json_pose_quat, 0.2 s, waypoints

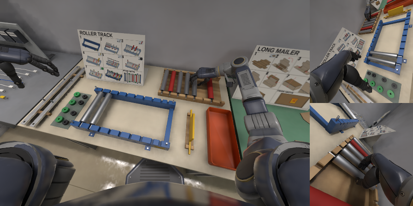R 602 -264 47, 20 21 -96, 18 95 25, 33, tips 15 23 124, 24 70 125, 6 71 125, -10 40 66, -21 39 60. L 414 449 264, 0 0 -100, -58 82 0, 96, tips 15 12 123, 21 -106 124, 4 -106 125, -13 -107 122, -28 -104 102. Base. Head 0 56. Camera 104 1 560, 56 0 -83, 0 -100 0
{"right": {"position": [0.602, -0.264, 0.047], "rotation": [0.089, 0.100, 0.984, 0.116], "gripper": 0.033, "thumb": [0.015, 0.023, 0.124], "index": [0.024, 0.070, 0.125], "middle": [0.006, 0.071, 0.125], "ring": [-0.010, 0.040, 0.066], "little": [-0.021, 0.039, 0.060]}, "left": {"position": [0.414, 0.449, 0.264], "rotation": [0.000, 0.303, -0.953, 0.000], "gripper": 0.096, "thumb": [0.015, 0.012, 0.123], "index": [0.021, -0.106, 0.124], "middle": [0.004, -0.106, 0.125], "ring": [-0.013, -0.107, 0.122], "little": [-0.028, -0.104, 0.102]}, "base": [0.000, 0.000, 0.000], "head": [0.001, 0.978]}

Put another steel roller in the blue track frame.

{"right": {"position": [0.602, -0.264, 0.035], "rotation": [0.090, 0.100, 0.984, 0.116], "little": [-0.022, 0.040, 0.059]}, "left": {"position": [0.413, 0.448, 0.264], "rotation": [0.000, 0.311, -0.951, 0.000]}, "head": [0.002, 0.978]}
